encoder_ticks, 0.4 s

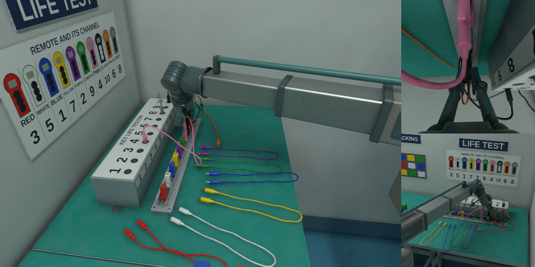R joints -70 90 179 179 -34 -79 74, 461 765 83, 58 0 -81, 0 100 0, 10. Torso joints 579. Base. Camera -385 571 538, 83 15 -53, 16 -99 -4
1251,3070,179,179,1660,1153,2884,10,579,0,0,2048

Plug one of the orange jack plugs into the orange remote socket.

1252,3061,180,180,1666,1161,2889,0,578,0,0,2048
